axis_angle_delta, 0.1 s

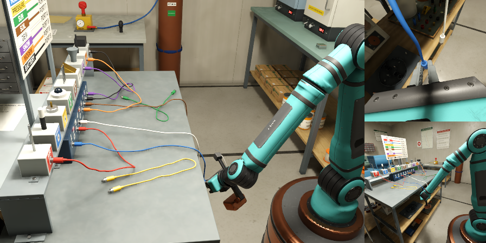R 623 -19 643, 45 -58 -68, -74 -66 8, 13. Base. Camera 842 980 1521, -10 -86 -51, -99 9 4

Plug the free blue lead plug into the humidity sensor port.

position: -0.5 0.6 6.8; rotation: 0.68 0.41 -0.61 5.5; gripper: 0.0
